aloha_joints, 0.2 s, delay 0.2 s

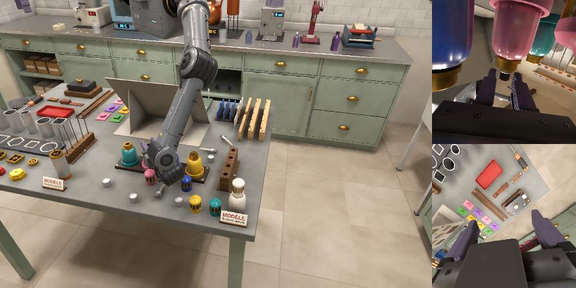R joints -12 137 12 102 -73 43 119, 425 -459 493, 0 0 -100, 0 -100 0, 94. L joints 60 52 -117 57 -50 96 -13, 352 333 124, -22 -97 -5, 98 -22 0, 29. Torso joints 754. Base. Camera 768 1131 751, -56 -58 -59, -72 69 0
[1.049, 0.912, -2.048, 0.994, -0.872, 1.675, -0.233, 0.30, -0.214, 2.390, 0.211, 1.772, -1.278, 0.755, 2.071, 1.00, 0.754, 0.000, 0.000, 0.000]

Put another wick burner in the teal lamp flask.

[1.132, 1.028, -2.012, 1.159, -0.958, 1.595, -0.233, 0.34, -0.214, 2.389, 0.211, 1.773, -1.278, 0.755, 2.072, 1.00, 0.754, 0.000, 0.000, 0.000]
